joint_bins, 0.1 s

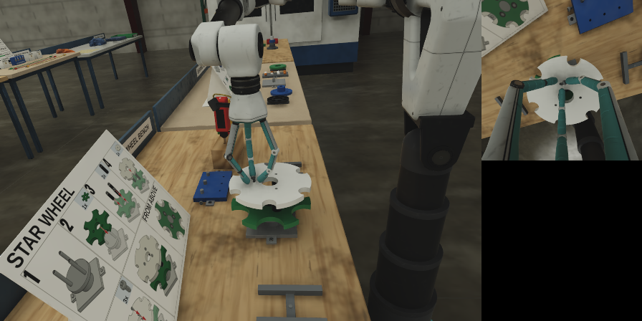R joints 97 20 -109 108 -89 73 43, 379 30 132, 0 0 -100, -72 -70 0, 20, tips 0 -17 200, 14 9 199, -14 9 199. Torso joints 469. Base. Camera 265 684 515, 19 -87 -45, -98 -16 -9

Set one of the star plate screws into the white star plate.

128 127 128 128 128 128 128 29 128 128 128 128 128 128 128 128 128 129 128 128 128
